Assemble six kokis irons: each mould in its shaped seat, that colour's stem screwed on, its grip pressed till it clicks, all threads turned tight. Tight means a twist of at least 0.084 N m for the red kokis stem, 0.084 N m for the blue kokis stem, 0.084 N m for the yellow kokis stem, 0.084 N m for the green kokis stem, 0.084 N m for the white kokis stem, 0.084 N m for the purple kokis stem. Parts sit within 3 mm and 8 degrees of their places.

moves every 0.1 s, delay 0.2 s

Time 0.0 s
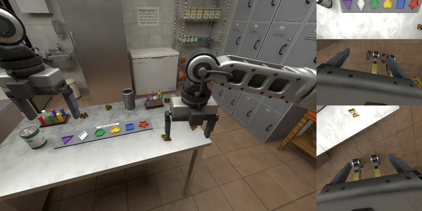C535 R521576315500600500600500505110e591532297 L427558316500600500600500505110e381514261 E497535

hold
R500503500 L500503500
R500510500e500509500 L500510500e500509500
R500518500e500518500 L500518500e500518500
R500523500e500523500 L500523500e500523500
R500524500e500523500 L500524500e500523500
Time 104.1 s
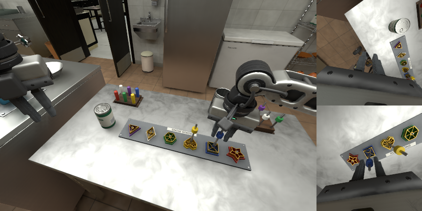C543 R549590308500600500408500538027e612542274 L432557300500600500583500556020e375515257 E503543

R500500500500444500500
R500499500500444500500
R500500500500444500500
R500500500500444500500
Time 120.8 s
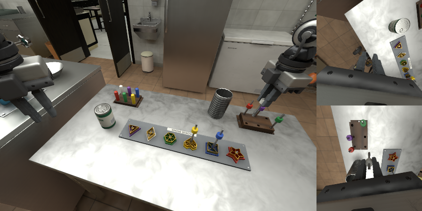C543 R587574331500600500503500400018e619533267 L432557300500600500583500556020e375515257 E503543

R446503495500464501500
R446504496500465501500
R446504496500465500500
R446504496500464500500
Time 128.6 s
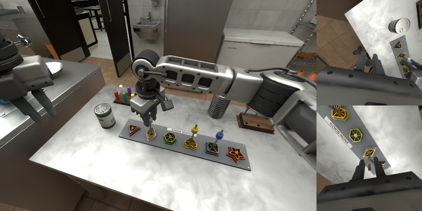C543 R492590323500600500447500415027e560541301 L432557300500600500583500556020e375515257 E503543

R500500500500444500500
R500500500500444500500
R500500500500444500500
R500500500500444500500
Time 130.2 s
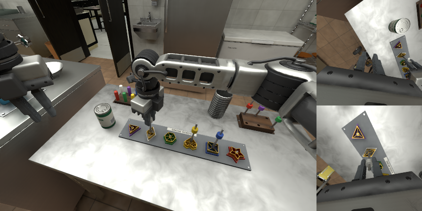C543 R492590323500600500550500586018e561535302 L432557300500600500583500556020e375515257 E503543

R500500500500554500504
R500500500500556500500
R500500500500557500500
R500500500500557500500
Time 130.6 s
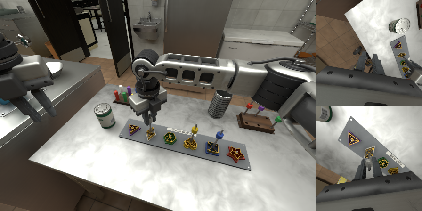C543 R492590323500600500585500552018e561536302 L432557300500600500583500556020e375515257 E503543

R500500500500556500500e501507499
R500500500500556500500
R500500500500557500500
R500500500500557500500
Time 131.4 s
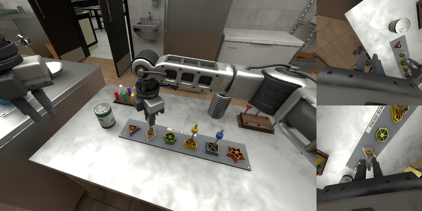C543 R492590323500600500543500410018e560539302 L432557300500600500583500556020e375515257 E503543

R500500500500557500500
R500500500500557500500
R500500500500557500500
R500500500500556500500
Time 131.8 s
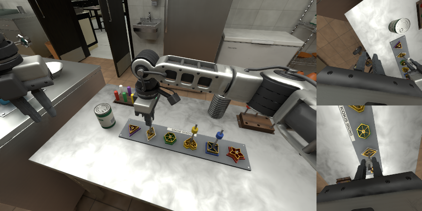C543 R492590323500600500462500407018e560540301 L432557300500600500583500556020e375515257 E503543

R500500500500556500500
R500500500500557500500
R500500500500557500500e498508499
R500500500500557500500
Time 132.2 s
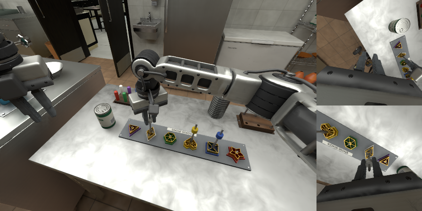C543 R492590323500600500406500466018e560542301 L432557300500600500583500556020e375515257 E503543

R500500500500556500500
R500500500500556500500
R500500500500557499500
R500500500500557500500
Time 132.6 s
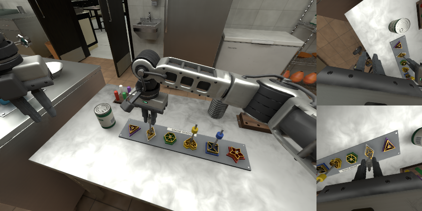C543 R492590323500600500412500547018e560545301 L432557300500600500583500556020e375515257 E503543

R500500500500557500500
R501500500500553500500
R500500500500533500500
R500500500500512500500
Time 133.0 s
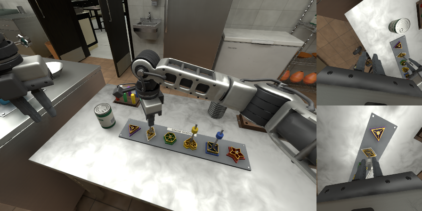C543 R492590323500600500476500597018e559548300 L432557300500600500583500556020e375515257 E503543

hold
hold
R500500500500477500510
R500500500500454500508
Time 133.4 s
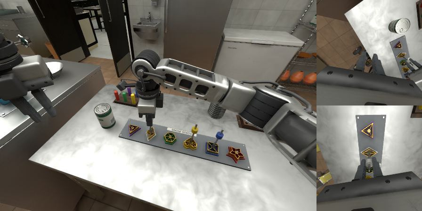C543 R492590323500600500505500600018e559549300 L432557300500600500583500556020e375515257 E503543

R500500500500444500500
R500500500500444500500
R500500500500444500500
R500501500500444500500
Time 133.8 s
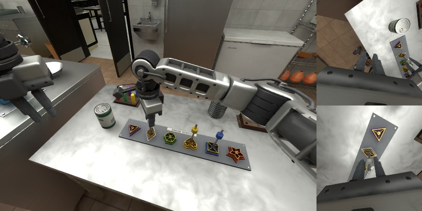C543 R492590323500600500453500588026e559547300 L432557300500600500583500556020e375515257 E503543

R500500500500444500500
R500500500500444500500
R500500500500443500500
R501500500500443500500
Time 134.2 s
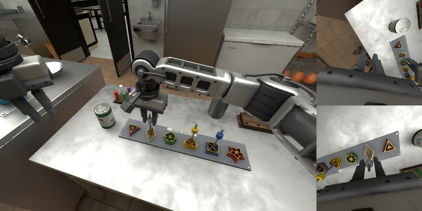C543 R492590323500600500403500526026e560544301 L432557300500600500583500556020e375515257 E503543

R500500500500444500500
R500500500500444500500
R500500500500444500500
R500500500500444500500
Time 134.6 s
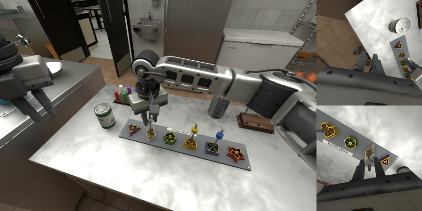C543 R492590323500600500416500446026e560541301 L432557300500600500583500556020e375515257 E503543

R500500500500443500500e500500500
R500500500500443500500
R500500500500444500500
R500499500500444500500
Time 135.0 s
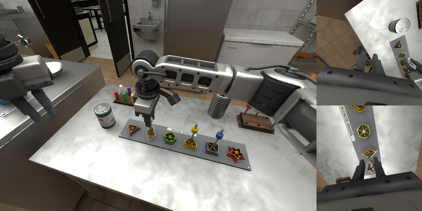C543 R492590323500600500484500401026e560540302 L432557300500600500583500556020e375515257 E503543

R500500500499444500500
R500500500500444500500
R499500500500444500500
R500500500500443500500
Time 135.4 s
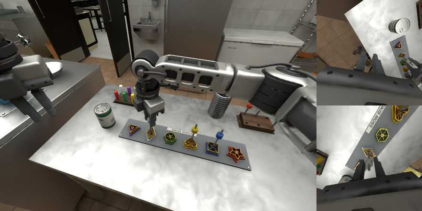C543 R492590323500600500562500421026e560538302 L432557300500600500583500556020e375515257 E503543

R500500500500443500500
R500500500500444500500
R500500500500444500500
R500500500500444500500
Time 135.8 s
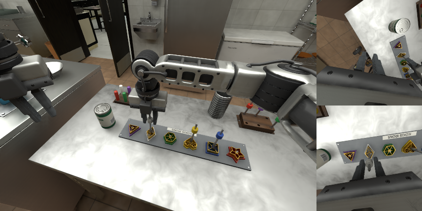C543 R492590323500600500600500493026e561537302 L432557300500600500583500556020e375515257 E503543

R500500500500444500500
R500500500500447500487
R500500500500465500500
R500500500500488500500
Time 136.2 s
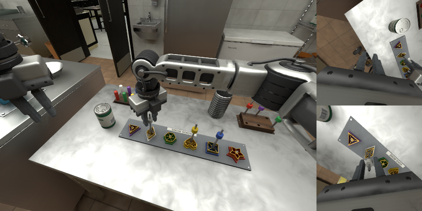C543 R492590323500600500573500568026e561536302 L432557300500600500583500556020e375515257 E503543

R500500500500519499500
R500500500500544499500
R500500500500555500493
R500500500500556500504
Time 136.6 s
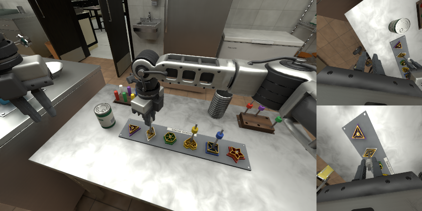C543 R492590323500600500558500581018e560535302 L432557300500600500583500556020e375515257 E503543

R500500500500556500500
R500500500500557500500
R500500500500557500500e501507499
R501500500500556500500
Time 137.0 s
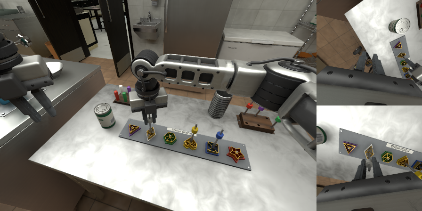C543 R492590323500600500599500513018e560536302 L432557300500600500583500556020e375515257 E503543

R500500500500556500500
R500500500500557500500
R500500500500557500500
R500500500500557500500
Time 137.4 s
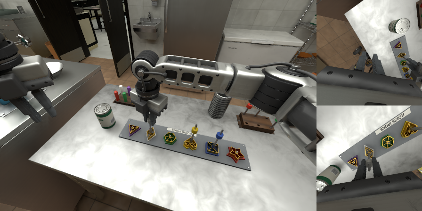C543 R492591323500600500576500435018e560538302 L432557300500600500583500556020e375515257 E503543

R500500500500557500500
R500500500500556500500
R500500500500556500500
R500500500500557500500
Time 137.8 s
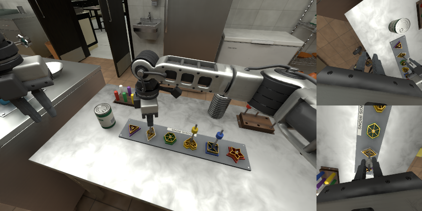C543 R492591323500600500503500400018e560540302 L432557300500600500583500556020e375515257 E503543

R500500500500557500500
R500500500501557500500
R500500500501556500500
R500500500500556500500
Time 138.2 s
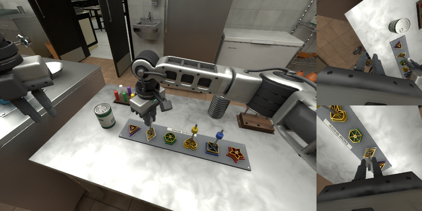C543 R492591323500600499428500431018e560541301 L432557300500600500583500556020e375515257 E503543

R500500500500557500500e498508499
R500500500500553500500
R500501500500534500500
R500501500500514500500
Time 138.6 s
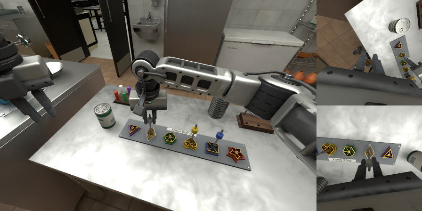C543 R492591323500600500400500506019e560543301 L432557300500600500583500556020e375515257 E503543

hold
hold
R500501500500501500510
hold
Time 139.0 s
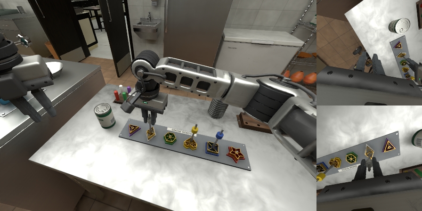C543 R492591323500600500406500535018e560544301 L432557300500600500583500556020e375515257 E503543

R500500500
hold
R500498500
R500490500
R500479500
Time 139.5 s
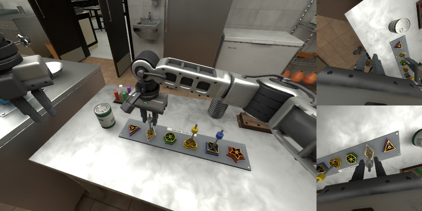C543 R492591323500600500407500536028e560545301 L432557300500600500583500556020e375515257 E503543

R500466500e499478503
R503457501500499500506e503464503
R514455503500493500500e512456501 Le500498499
R527460506500486500500e524461497
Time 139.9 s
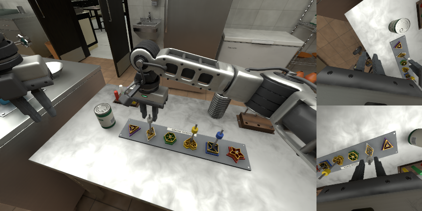C543 R492582323500600500407500536028e559540302 L432557300500600500583500556020e375515257 E503543

R540473509499478500500e533478494
R548486512499473500500e539486491
R553497513500471500500e543493488
R554503513500471500500e542501486
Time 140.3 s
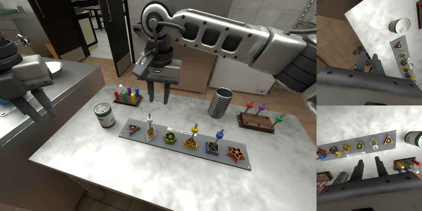C543 R502566326500600500401500517034e569524301 L432557300500600500583500556020e375515256 E503543

R553507512500471499500
R553507513500471499500
R553507513500471500500
R553507513500471500500
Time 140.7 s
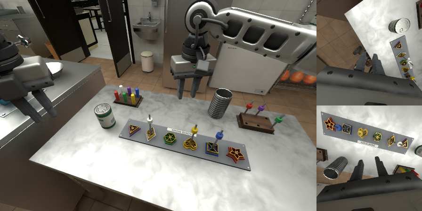C543 R525567331500600500403500475034e586524295 L432557300500600500583500556020e375515256 E503543

R553507512500471500500
R553507513500470499500
R553507513500470499500
R553507512500471500500
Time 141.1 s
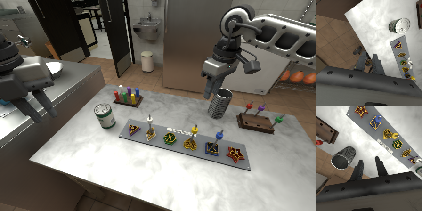C543 R548570337499600500422499437034e599527288 L432557300500600500583500556020e375515256 E503543

R553507512500471500500
R553507513500470500500
R553507513500470500500
R551507512501471499500
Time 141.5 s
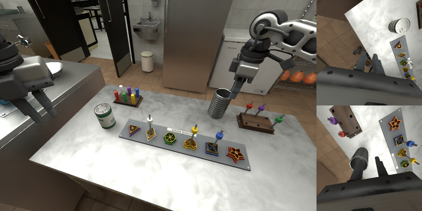C543 R571573342500600500456500410034e607529281 L432557300500600500583500556020e375515256 E503543

R543511510501471499500
R533515508500471500500
R520517505500475500500
R509514502500481499500
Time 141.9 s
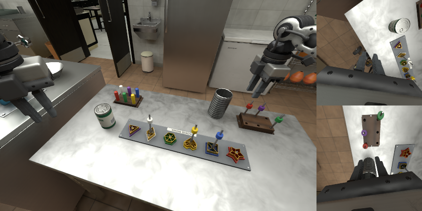C543 R592576347500600500497500400034e610530278 L432557300500600500583500556020e375515256 E503543

R502508501500489499500
R500503501500496500500
hold
hold
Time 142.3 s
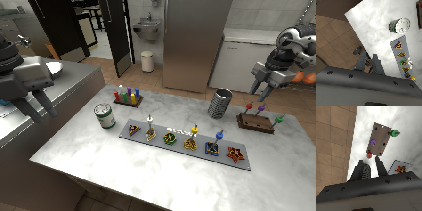C543 R597582349500600500526500403034e610532278 L432557300500600500583500556020e375515256 E503543

R499508499
R499516498
R500521499
R500521500
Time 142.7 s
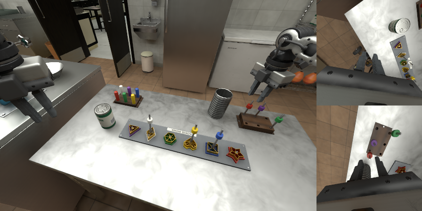C543 R597583349500600500526500403034e610533278 L432557300500600500583500556020e375515256 E503543

R500519500
R500516500
R500511500
R500507500
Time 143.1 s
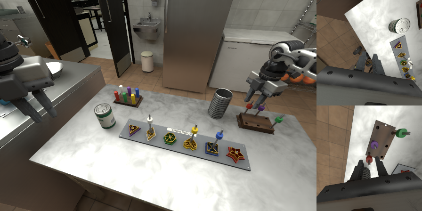C543 R597592349500600500526500403034e610536278 L432557300500600500583500556020e375515256 E503543

R500503500
hold
R500500500500500500466
hold
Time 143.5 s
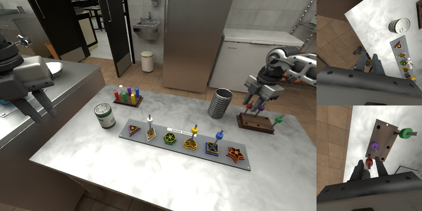C543 R597595349500600500526500403034e610538278 L432557300500600500583500556020e375515256 E503543

hold
hold
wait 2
R500490500
R500479500
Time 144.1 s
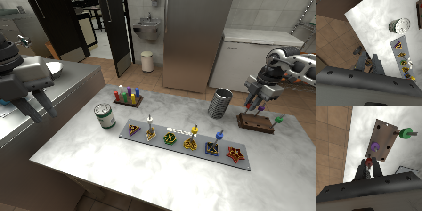C543 R597596349500600500526500403018e610538278 L432557300500600500583500556020e375515256 E503543

R498466498
R495459492500498500500
R488461480500488500500
R480471468500477500500
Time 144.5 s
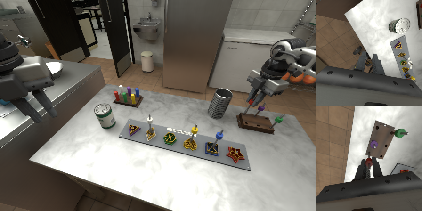C543 R597587348500600500526500403018e611535277 L432557300500600500583500556020e375515256 E503543

R475485459500465500500e517492475
R472495455499457500500
R471502453499453500500
R471505454499453501500
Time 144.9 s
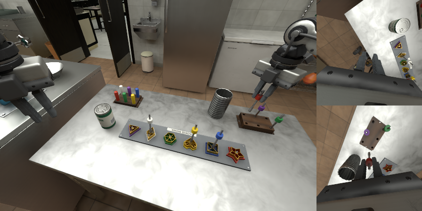C543 R589575336501600501555500416018e617530270 L432557300500600500583500556020e375515256 E503543

R471507454499453501500
R471508456499452500500
R475509461499452500500
R480509468499454500500
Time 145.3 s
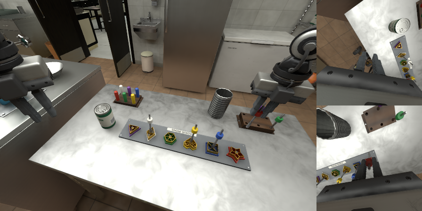C543 R577576316500600501595500470018e622530260 L432557300500600500583500556020e375515256 E503543

R487511480499460500500
R493511490500469500500
R497508496499483501500
hold
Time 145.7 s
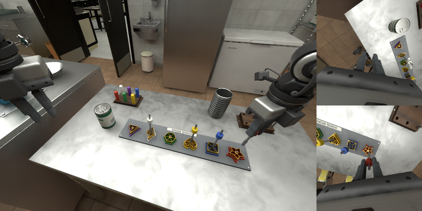C543 R569580303501600500594499535018e624532257 L432557300500600500583500556020e375515256 E503543

hold
R500500500500500500500
R500501500500499500500
R500506501500494500500
